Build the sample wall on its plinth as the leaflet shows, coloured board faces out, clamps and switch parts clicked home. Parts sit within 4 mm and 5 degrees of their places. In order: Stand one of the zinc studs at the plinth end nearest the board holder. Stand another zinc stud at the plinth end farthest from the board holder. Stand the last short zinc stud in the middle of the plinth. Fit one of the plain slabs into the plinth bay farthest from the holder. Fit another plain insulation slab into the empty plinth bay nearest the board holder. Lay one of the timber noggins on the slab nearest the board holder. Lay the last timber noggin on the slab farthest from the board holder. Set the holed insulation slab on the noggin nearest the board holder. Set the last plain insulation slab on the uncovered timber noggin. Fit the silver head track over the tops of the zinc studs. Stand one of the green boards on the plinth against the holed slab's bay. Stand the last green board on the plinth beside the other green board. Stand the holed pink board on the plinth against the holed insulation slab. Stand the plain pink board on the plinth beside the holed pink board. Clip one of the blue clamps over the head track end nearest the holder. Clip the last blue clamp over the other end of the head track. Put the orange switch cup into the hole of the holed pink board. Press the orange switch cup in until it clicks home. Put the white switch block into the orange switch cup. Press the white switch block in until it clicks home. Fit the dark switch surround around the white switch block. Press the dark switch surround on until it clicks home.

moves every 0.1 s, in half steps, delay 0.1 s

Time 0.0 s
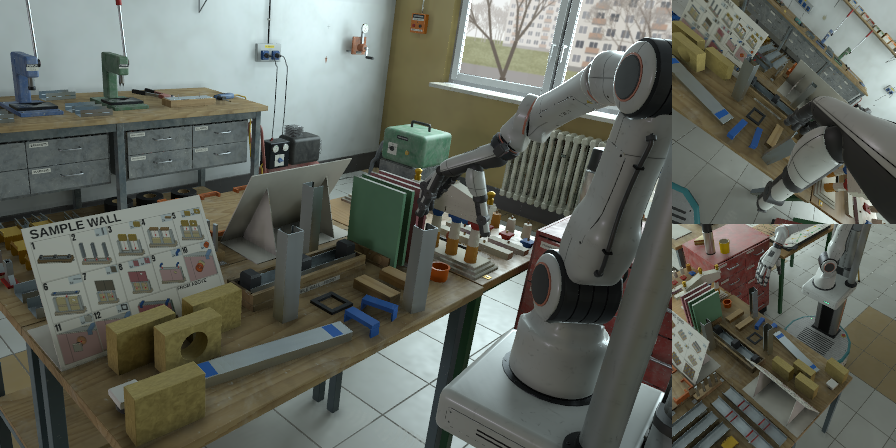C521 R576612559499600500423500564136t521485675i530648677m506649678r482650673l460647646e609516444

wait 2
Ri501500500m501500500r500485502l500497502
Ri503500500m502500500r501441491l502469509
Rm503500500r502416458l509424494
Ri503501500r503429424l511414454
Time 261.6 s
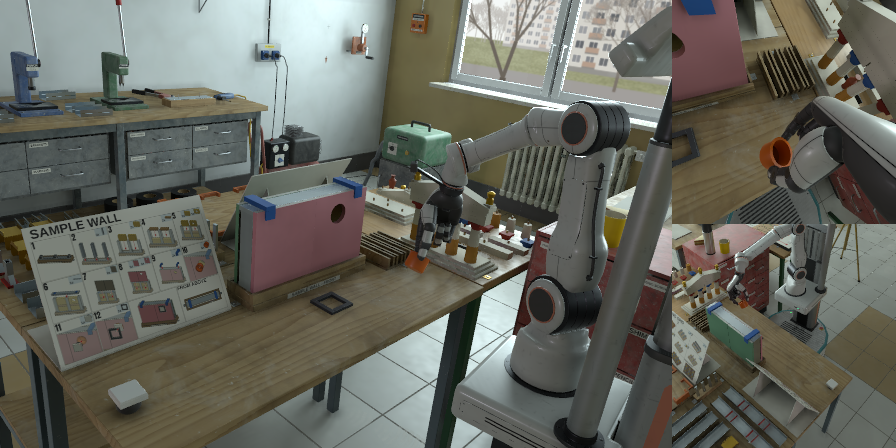C521 R570658610476586455507547588036t521528676i522606678m509563591r485559581l469559574e626547519

R495502497470518514500
R495502497470520514500
R493500495473520516500
R491500494473520516500
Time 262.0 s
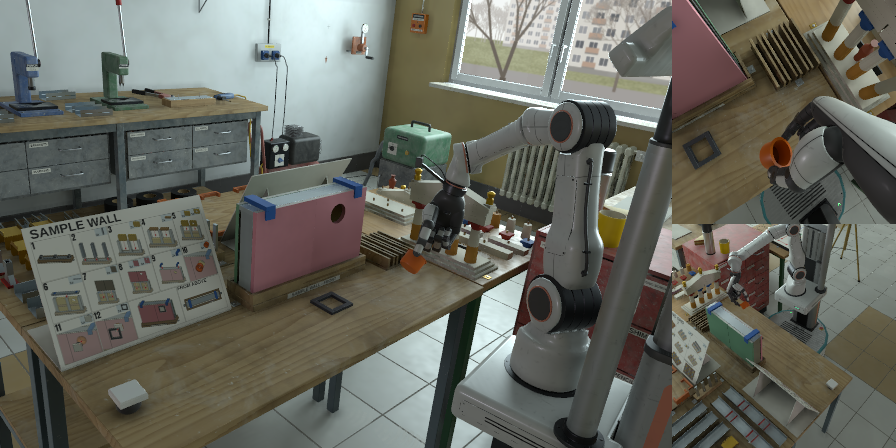C521 R568658608460571443513566574036t521528676i522606678m509563591r485559581l469559574e624548528

R489498494473520516500
R484496491473520516500
R481494490475520516500
R479494490475520516500
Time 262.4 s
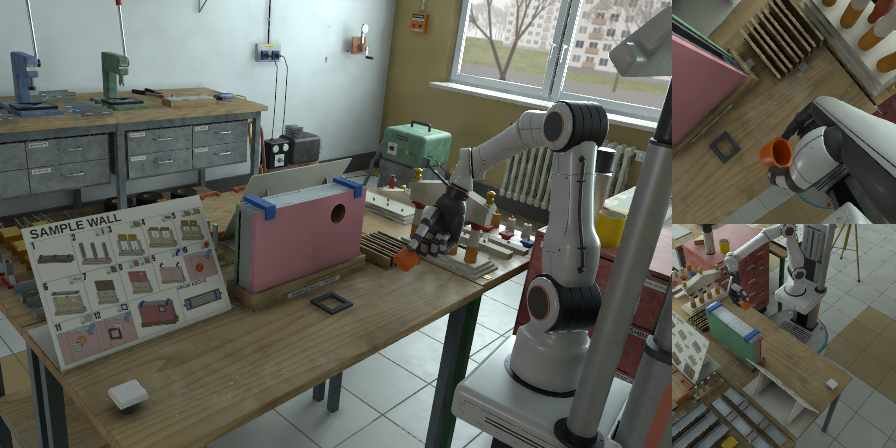C521 R564657606443553437514582556036t521528676i522606678m509563591r485559581l469559574e623550534

R479492490473522516500
R477490489472522514500
R477490489474520514500
R477490489472520514500
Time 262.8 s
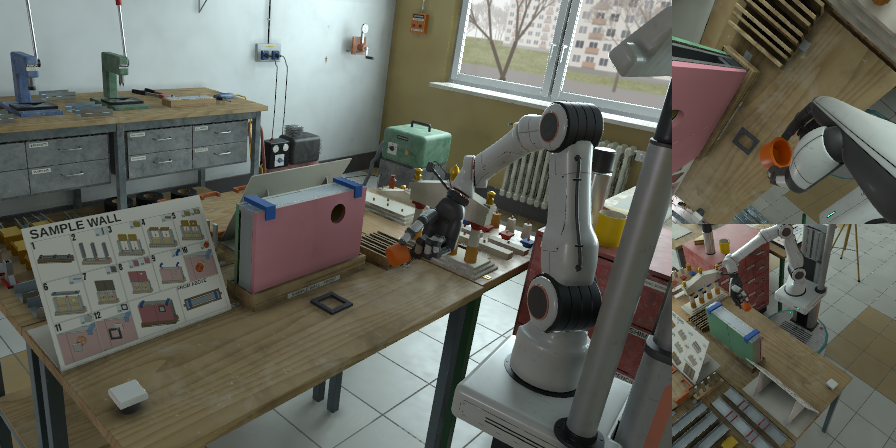C521 R558654604428533439512592536036t521528676i522606678m509563591r485559581l469559574e623551539

R478488490472522514500
R478488490472522514500
R477488489472520514500
R478486490472520512500
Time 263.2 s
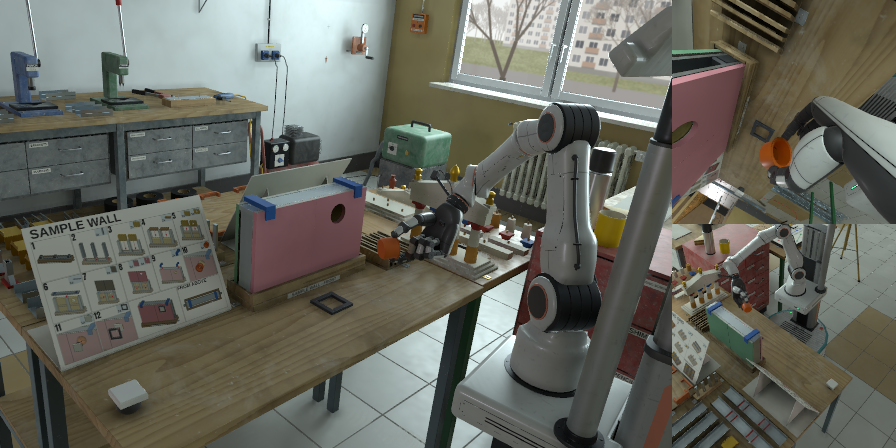C521 R552650602416513447506599514036t521528676i522606678m509563591r485559581l469559574e623552542

R479486490472520512500
R479488490472520512500
R480488492471520510500
R482488492470520511500
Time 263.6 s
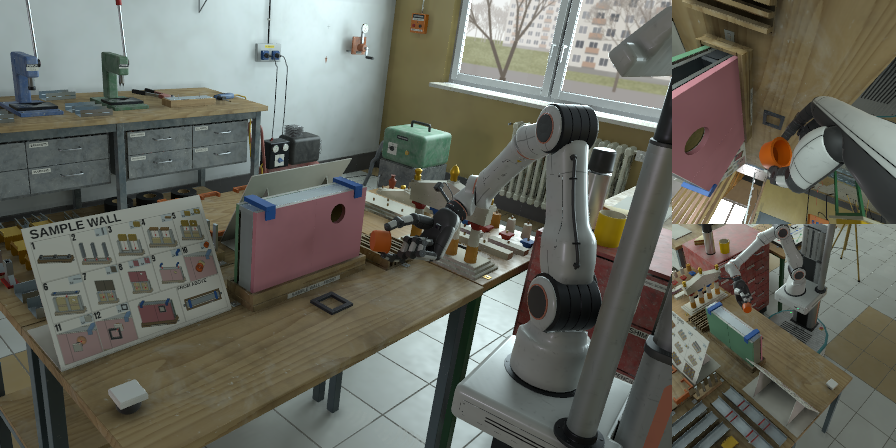C521 R547647601408495460498600492036t521528676i522606678m509563591r485559581l469559574e623553544

R482488492470518511500
R484488493471518510500
R485488495469518509500
R485488495469518509500
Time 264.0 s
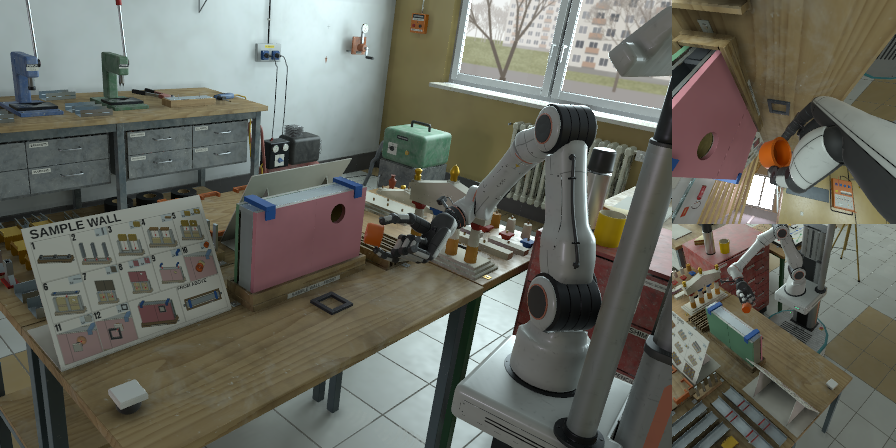C521 R542643601405481477488595470036t521528676i522606678m509563591r485559581l469559574e623554545

R485488495470516511500
R487490497470516511500
R487490499470514511500
R487490499468514511500
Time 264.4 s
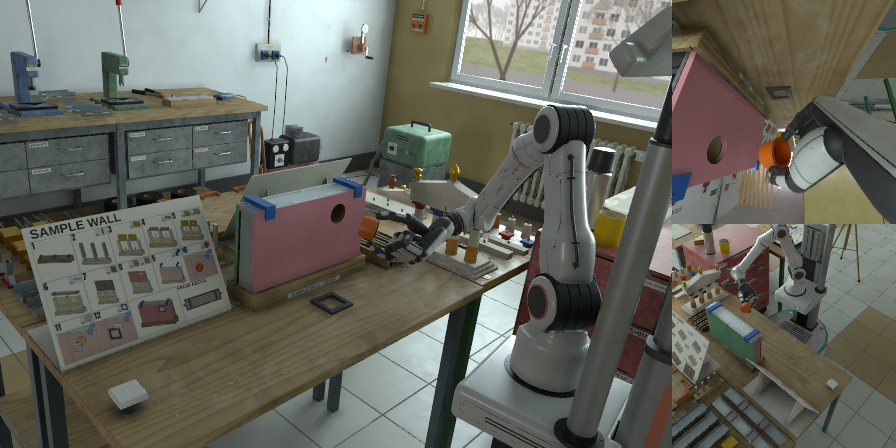C521 R539640601405471496476584451036t521528676i522606678m509563591r485559581l469559574e623554546

R488490501468514511500
R490492502470514513500
R491492504470514513500
R489492504468514513500
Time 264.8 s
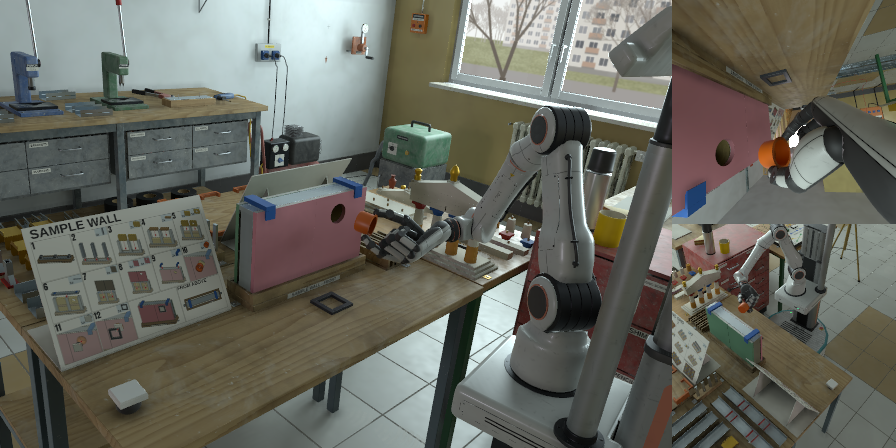C521 R536638603408464515463567435036t521528676i522606678m509563591r485559581l469559574e622555548

R489494506468512515500
R490496508470512514500
R488496509471512516500
R484496510471512518500
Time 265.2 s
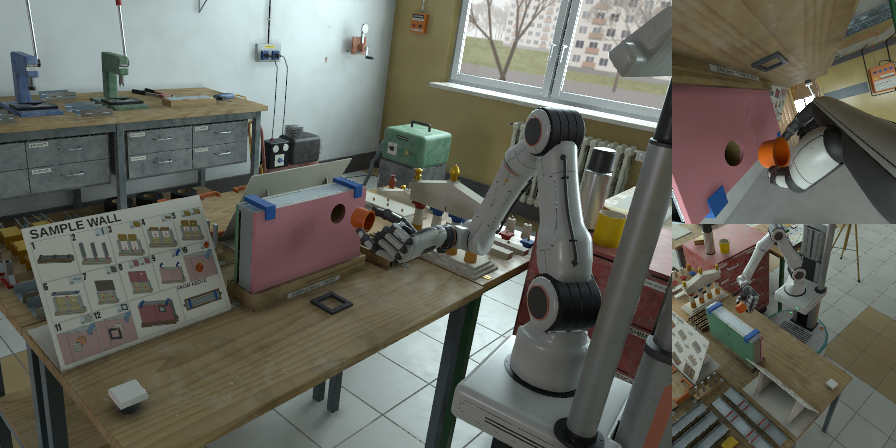C521 R534637606414460533450545426036t521528676i522606678m509563591r485559581l469559574e620557551

R480502512472512520500
R477506515472512520500
R471510516474512522500
R467514519476512523500
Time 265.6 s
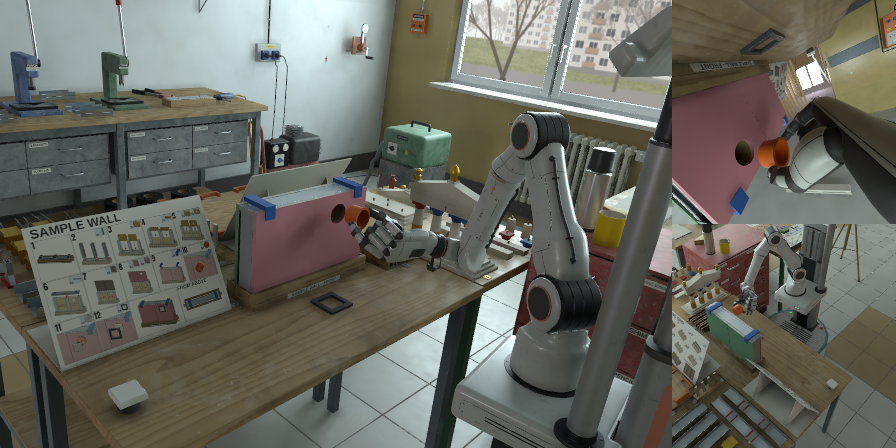C521 R529637610425457550438520424036t521528676i522606678m509563591r485559581l469559574e615560556

R467520526480512521500
R467520527485510515500
R479510517491504508500
hold
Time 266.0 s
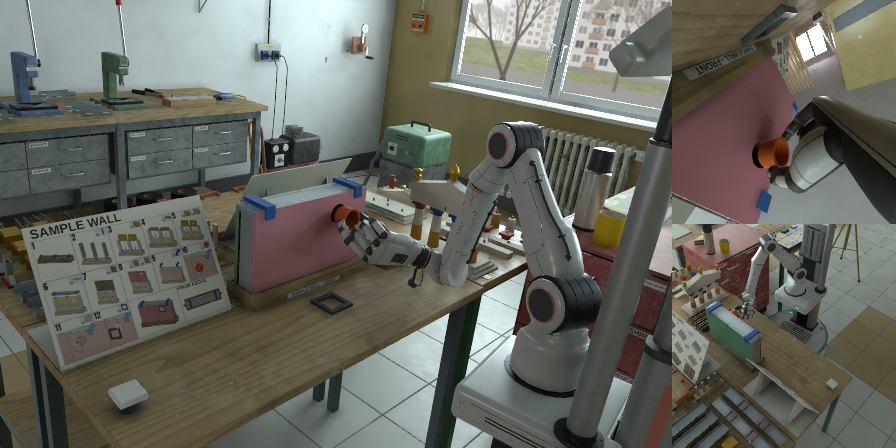C521 R523642616435456562431500427036t521528676i522606678m509563591r485559581l469559574e606568564

R502498500
hold
hold
hold
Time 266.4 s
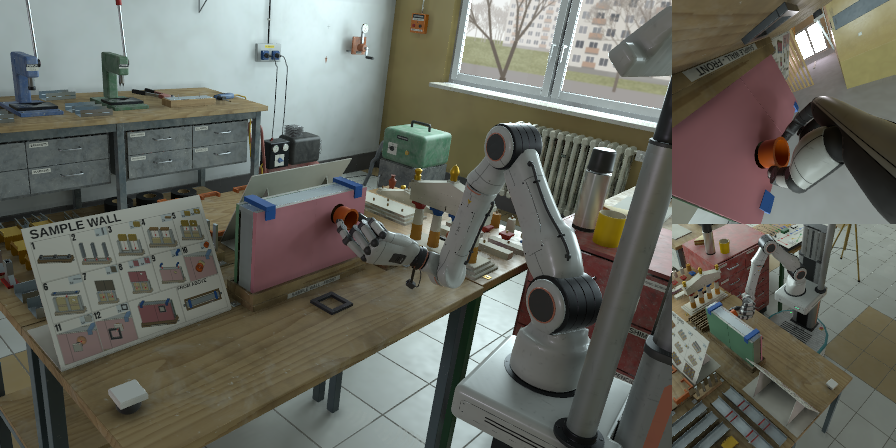C521 R522642617435456562431500427036t521528676i522606678m509563591r485559581l469559574e605569565

hold
hold
R502496498t501505500r500501500
hold
hold
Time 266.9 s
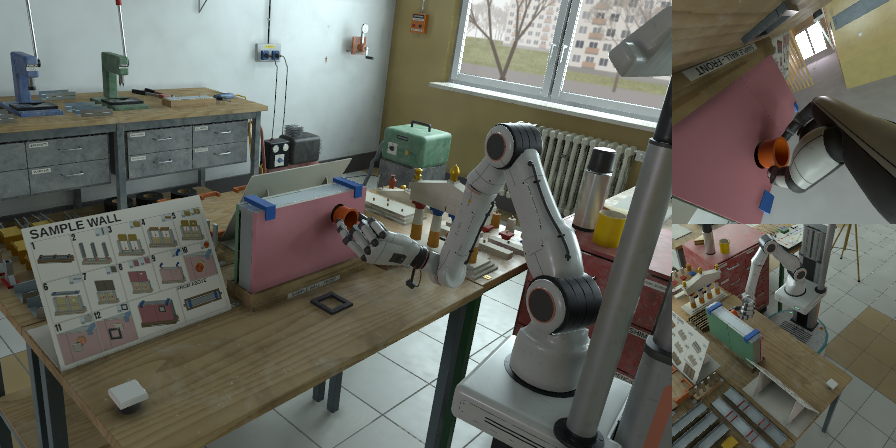C521 R522642617435456562431500427036t522527677i522606678m509563591r486560582l469559574e605569565

hold
R499496504
R494496509502498500500
R490496510
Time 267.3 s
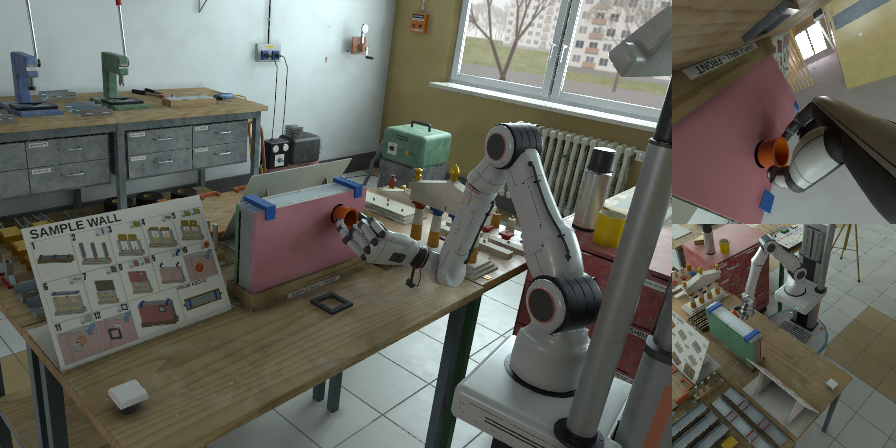C521 R522641617435456561432500427036t522527677i522606678m509563591r486560582l469559574e605569565

R490498510
R488498513
R486498513
R486498513
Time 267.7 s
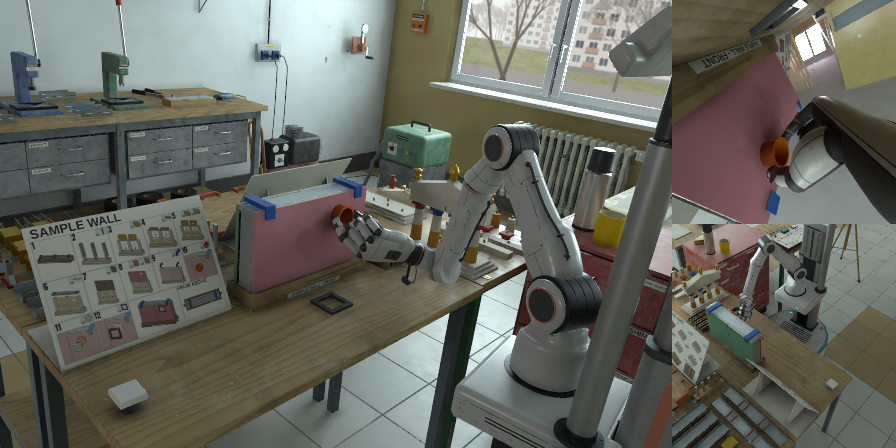C521 R519641620434456561432501427036t522527677i522606678m509563591r486560582l469559574e604570566

R487498515
hold
R498498502
hold
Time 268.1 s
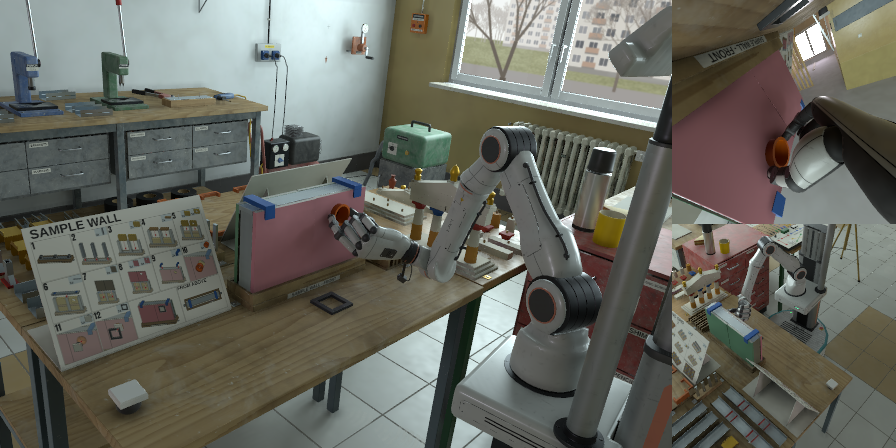C521 R517641623434456561432501427036t522527677i522606678m509563591r486560582l469559574e603571566

hold
hold
Rt500503500i500497500
Rt501500500i500499500
Rt500499500i500501500
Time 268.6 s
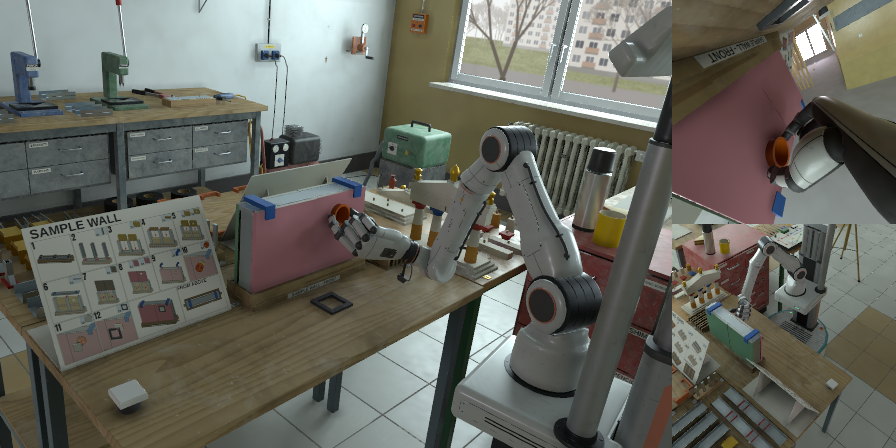C521 R517641623434456561432501427036t522527677i522606678m509563591r486560582l469559574e603571566

Rt500498500i500501500
Rt500497500i500502500
Rt500496500i500503500
Rt500491500i500507500m500499505r500498503l500499502
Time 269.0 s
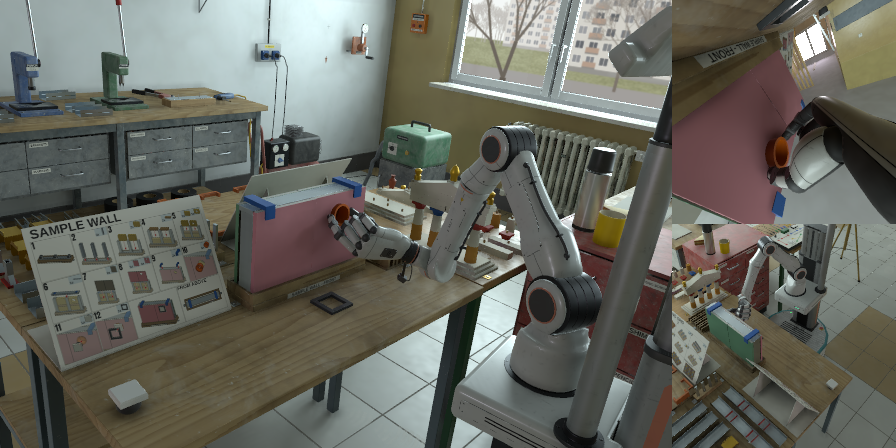C521 R517641623434456561432501427039t521526677i521609678m509563591r486560582l469559574e603571566

Rt500490500i500505500m500499508r500497505l501497507
Rm500500509r501496506
Rt501495500m500500508r500499507l500500504
Rm500500506r500500506l500500502
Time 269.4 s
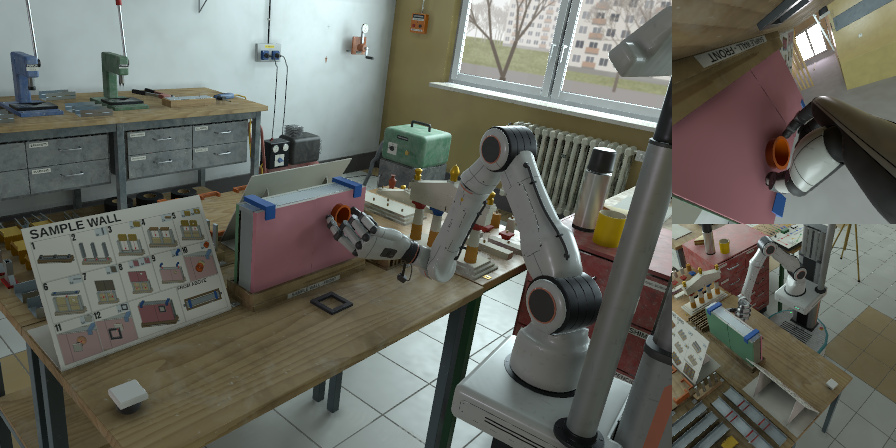C521 R517641623434456561432501427050t520517677i521614678m509562600r486556588l469556581e603571566

Rr500501505l500500502
Rt501500500
Rl501500502
Rt502501500
R503498495l501499501
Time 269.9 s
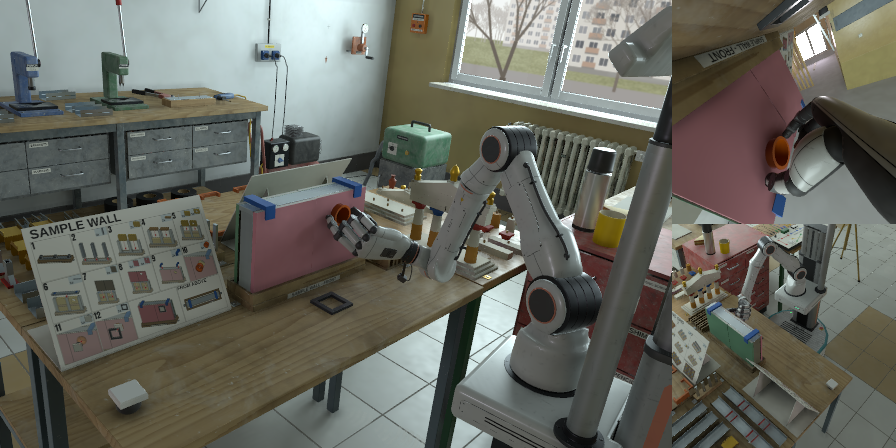C521 R517641623434456561432501427051t521516677i521614678m509562605r486557593l469556583e603571566

R508498490t502502500m500500501l500499501
R513500483
R518498480t500502500
R515498483t499502500
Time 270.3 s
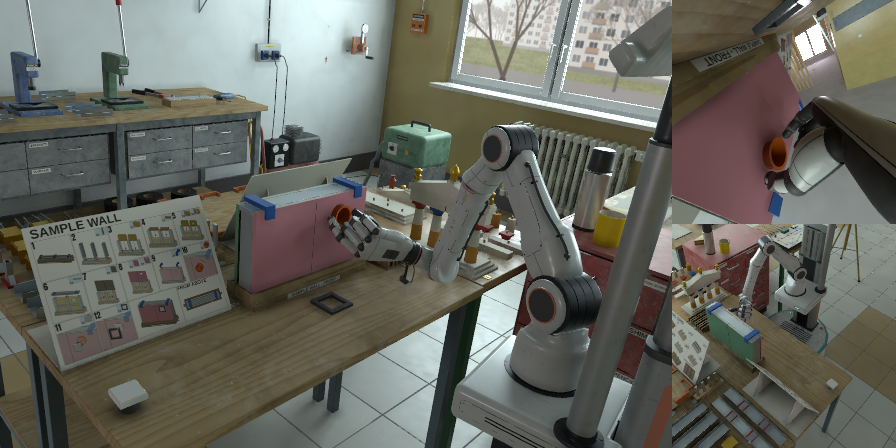C521 R518641620434456561432501427050t523517677i521614678m509562606r486557593l469555584e603570566

hold
R502498498
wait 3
R502500498498500500500t500505500i500494500
Rt500511500i500489500
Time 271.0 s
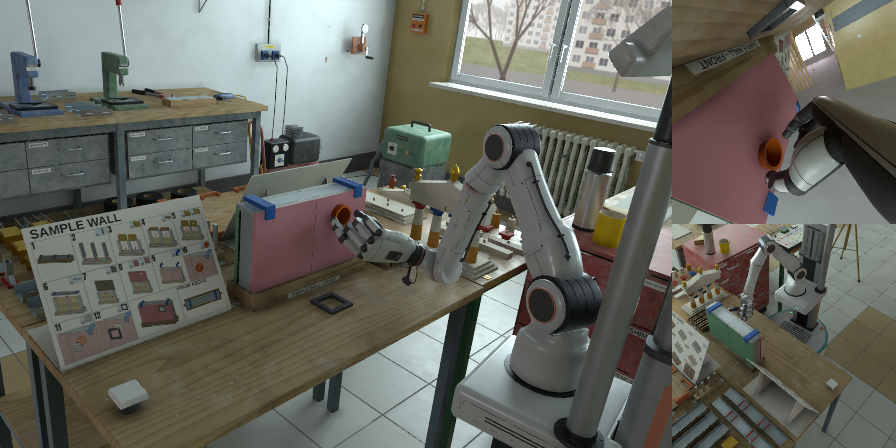C521 R520641619434456561432501427048t522519677i521614678m509562606r486557593l469555584e604569565

Rt500512500i500488500
Rt500511500i500487500
R502498500t500510500i500494500
Rt500503500i500494500
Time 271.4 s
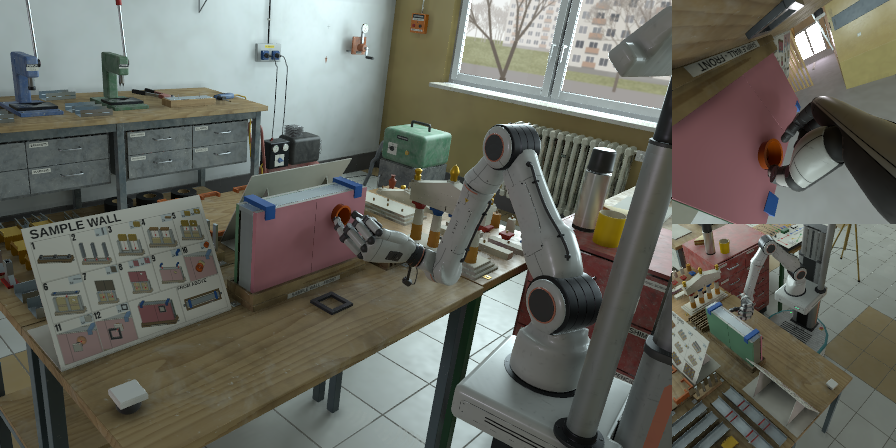C521 R520641619434456561432500427030t522531677i522601678m509562606r486557593l469555584e604569565

Rt500503500
Rt500503499i500494499m500500499
Rt501514497i502485496m500500496r499501497l501501497
Rt500502499i500497499m499500500r499500500l501500500
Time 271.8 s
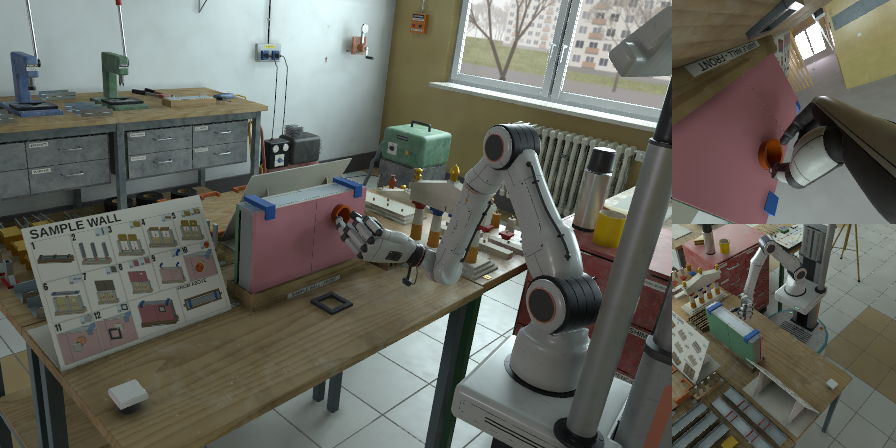C521 R520641619434456561432500427021t522536677i522595678m509562606r486557593l469555584e604570565

R497498505t499498501i499504501m500500501r500500501
R490498512
R487498517m500500501l500500501
R487498515
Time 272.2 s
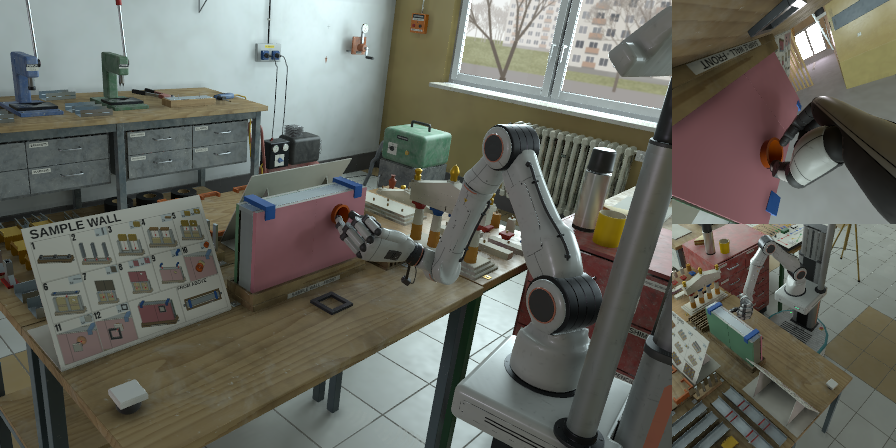C521 R519641620434456561432500427019t521538677i522594678m509562605r486557594l470555584e604570566

R486498513
R488498513
R487496515t501500500
R481494518t502500500i500501500
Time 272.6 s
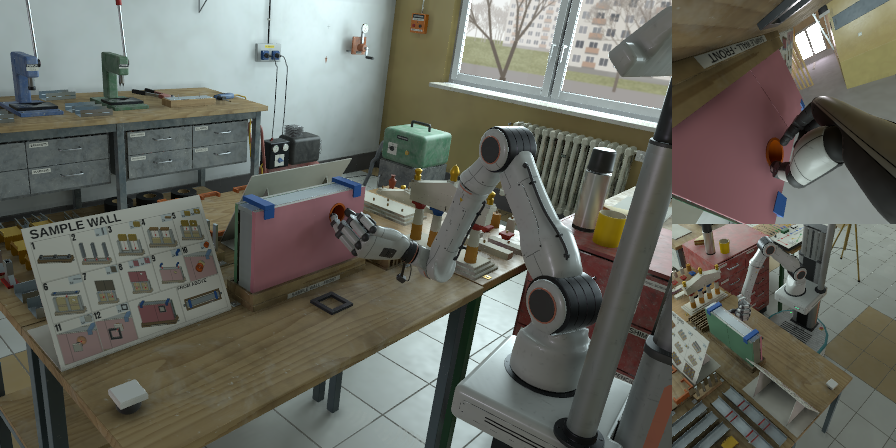C521 R516641623434456561432500427019t520538677i521595678m509562606r486557594l470555585e602571567

R476494523500500500500
R470494531500500500500t503500500
R468492533t504500500i501501500m499500500
R470492533t506500501i501502501
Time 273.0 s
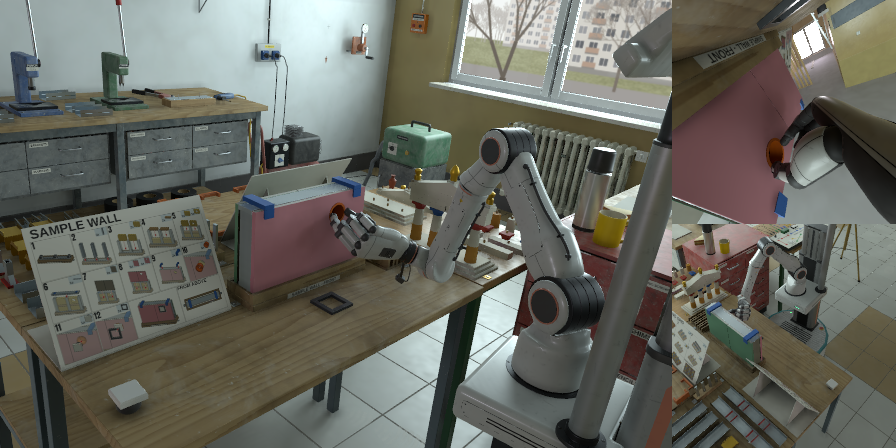C521 R516641623434456561433499426019t517538676i521594677m509562606r486557594l470555585e602573567

Rt507500501
Rt509500502i502502502
hold
R480492523t510491502i502511502m499500500
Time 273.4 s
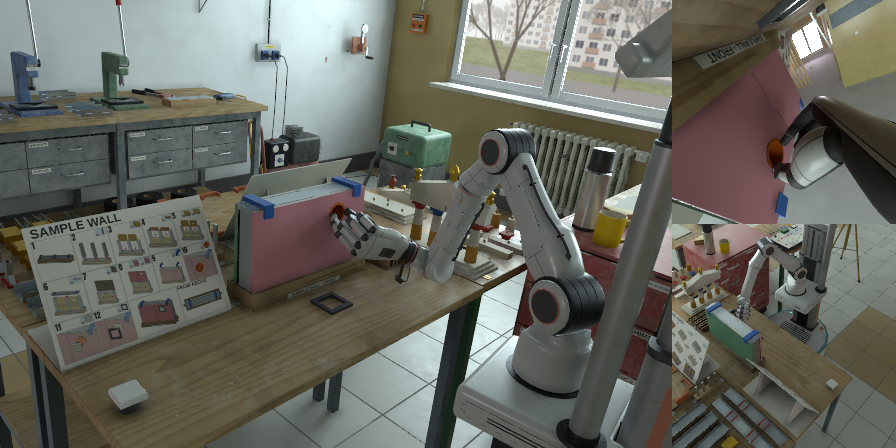C521 R516641623434456560433498425019t517538676i521594677m508562606r486557594l470555585e601573568

R499494504t511487501i503515502m498500500
R514496487t512484500i504517501
R523498475t510485500i502513500
R525496474t505491500i501499499
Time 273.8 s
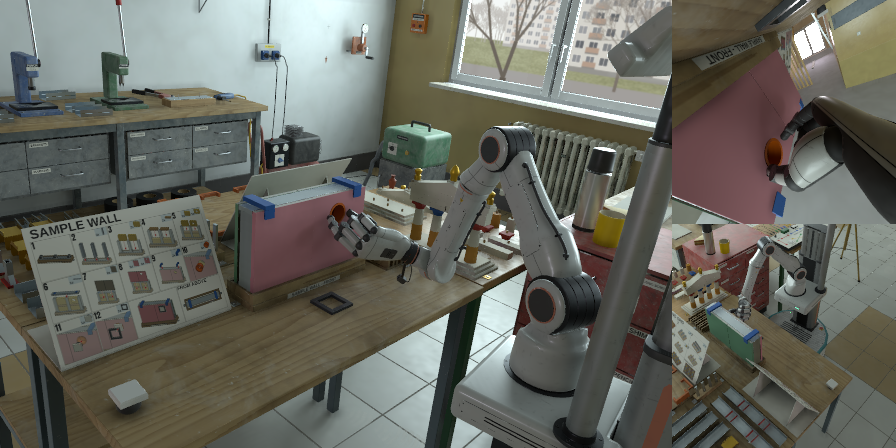C521 R517641622434456561432499426038t527526677i525609679m506562606r486557594l470555585e602571567

R516498486t495502500i500495500
Rt492505500i499495500m501500500
Rt493506500
Rm501500500
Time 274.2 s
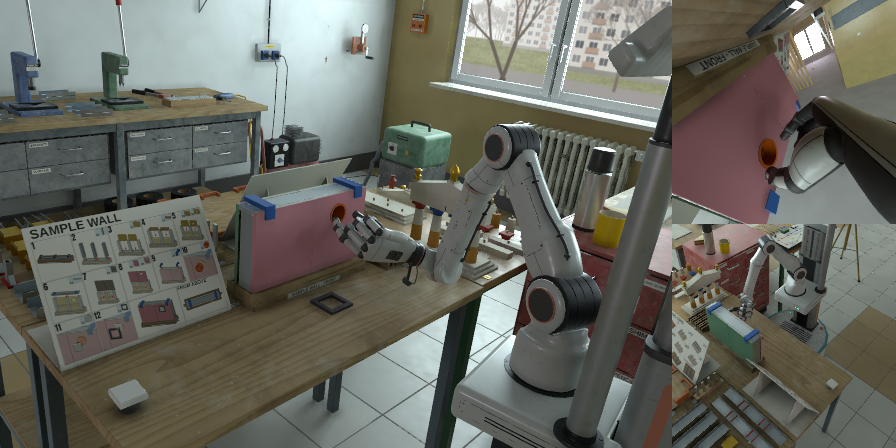C521 R520641619434456561432499426037t523526677i525606678m507562606r486557594l470555585e604570566

Ri499499500
Ri499499500
Ri498499500
Ri498499500m501500500
hold
